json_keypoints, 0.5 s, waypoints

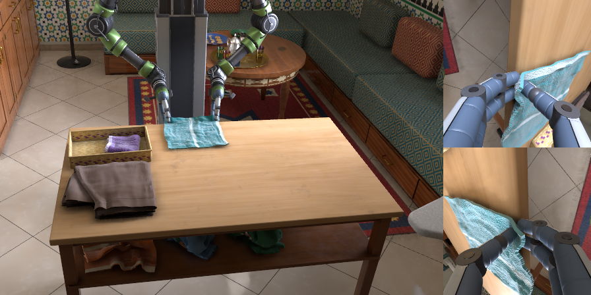R 301 -108 15, 63 15 -76, -77 1 -64, 0, tips 0 -8 147, 12 9 147, -12 7 149. L 301 110 16, 63 -16 -76, 77 0 64, 0, tips 0 10 147, 12 -5 148, -12 -6 148. Base. Camera 2204 -292 1036, -83 19 -52, 19 98 5
{"right": {"points": [225.0, -126.6, 106.1, 308.5, -108.4, 21.4, 293.2, -108.3, 8.6], "thumb": [0.0, -8.1, 147.0], "index": [11.5, 9.1, 147.1], "middle": [-11.5, 7.1, 148.6]}, "left": {"points": [225.3, 129.4, 106.5, 308.7, 109.9, 22.0, 293.3, 109.9, 9.2], "thumb": [0.0, 10.2, 147.4], "index": [11.5, -5.0, 148.1], "middle": [-11.5, -5.8, 148.3]}, "base": [0.0, 0.0, 0.000]}

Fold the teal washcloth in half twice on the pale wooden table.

{"right": {"points": [227.9, -127.2, 114.2, 310.4, -108.7, 28.5, 294.9, -108.5, 15.9], "thumb": [0.0, -1.7, 144.3], "index": [11.5, 3.2, 145.9], "middle": [-11.5, 0.8, 145.9]}, "left": {"points": [228.6, 128.7, 114.8, 311.1, 109.6, 29.2, 295.6, 109.6, 16.6], "thumb": [0.0, -4.1, 142.2], "index": [11.5, 2.1, 144.5], "middle": [-11.5, 1.4, 144.3]}}
